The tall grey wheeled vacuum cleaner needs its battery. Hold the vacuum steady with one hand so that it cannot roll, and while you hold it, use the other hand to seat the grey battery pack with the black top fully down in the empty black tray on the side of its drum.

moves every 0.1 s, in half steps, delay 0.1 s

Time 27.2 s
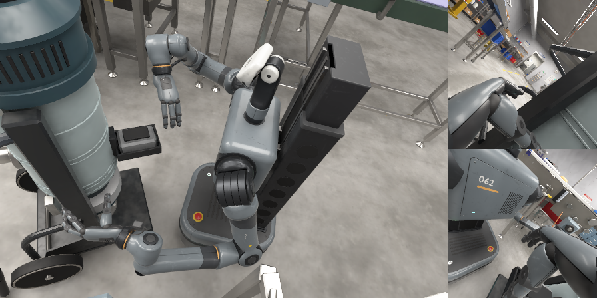C552 R481673417499600498536498407096t517487622i529606623m506607625r482607621e503679502 L432695332446500584584499554096t517513622i529398625m506394625r482393621e560727316

L520500498e522490500
hold
hold
hold
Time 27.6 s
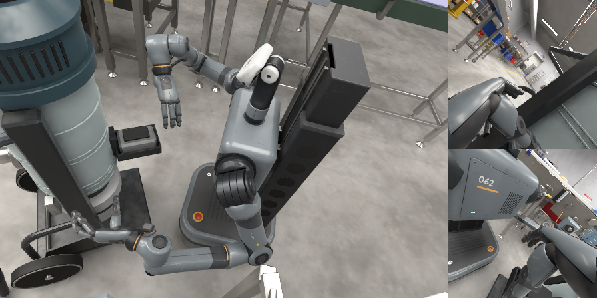C552 R481673417499600498536498407096t517487622i529606623m506607625r482607621e503679502 L437695331446500584584500554096t517513622i529398625m506394625r482393621e565724316

hold
hold
hold
hold
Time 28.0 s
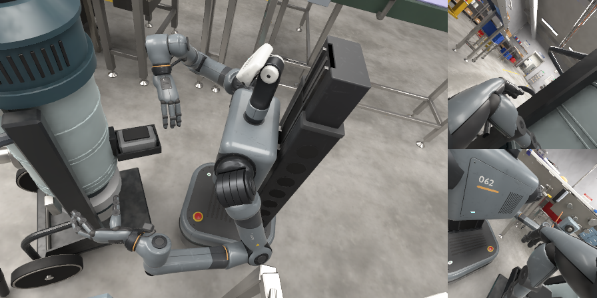C552 R481673417499600498536498407096t517487622i529606623m506607625r482607621e503679502 L437695331446499584584500554096t517513622i529398625m506394625r482393621e565724316

hold
hold
hold
hold
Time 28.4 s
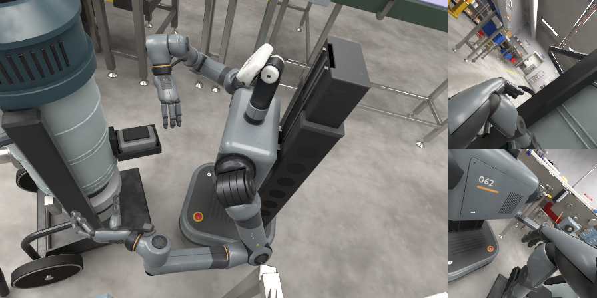C552 R481673417499600498536498407096t517487622i529606623m506607625r482607621e503679502 L437695331446499584584500554096t517513622i529398625m506394625r482393621e565724316

done
